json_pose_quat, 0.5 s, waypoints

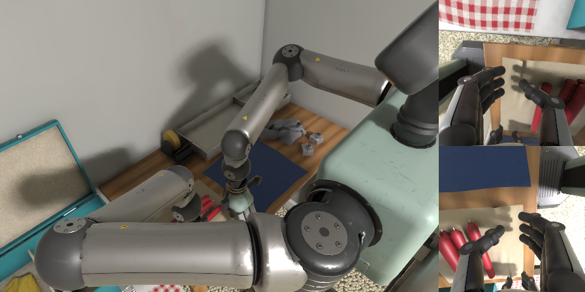R 369 76 35, -3 -1 -100, -100 1 3, 25, tips 0 -22 145, 23 20 147, 0 21 147, -23 20 147. L 370 249 35, -3 0 -100, 100 -1 -3, 25, tips 0 22 144, 23 -20 146, 0 -21 147, -23 -20 146. Base. Camera -5 495 886, 53 -50 -69, -70 -71 -3
{"right": {"position": [0.369, 0.076, 0.035], "rotation": [0.014, 0.702, -0.712, -0.010], "gripper": 0.025, "thumb": [0.000, -0.022, 0.145], "index": [0.023, 0.020, 0.147], "middle": [0.000, 0.021, 0.147], "ring": [-0.023, 0.020, 0.147]}, "left": {"position": [0.370, 0.249, 0.035], "rotation": [0.010, -0.710, -0.704, 0.012], "gripper": 0.025, "thumb": [0.000, 0.022, 0.144], "index": [0.023, -0.020, 0.146], "middle": [0.000, -0.021, 0.147], "ring": [-0.023, -0.020, 0.146]}, "base": [0.000, 0.000, 0.000]}

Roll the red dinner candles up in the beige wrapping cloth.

{"right": {"position": [0.366, 0.076, 0.030], "gripper": 0.041, "thumb": [0.000, -0.030, 0.145], "index": [0.023, 0.028, 0.146], "middle": [0.000, 0.028, 0.146], "ring": [-0.023, 0.029, 0.147]}, "left": {"position": [0.368, 0.249, 0.030], "rotation": [0.013, -0.710, -0.704, 0.015], "gripper": 0.041, "thumb": [0.000, 0.031, 0.144], "index": [0.023, -0.029, 0.146], "middle": [0.000, -0.028, 0.147], "ring": [-0.023, -0.028, 0.146]}, "base": [0.001, 0.000, 0.000]}
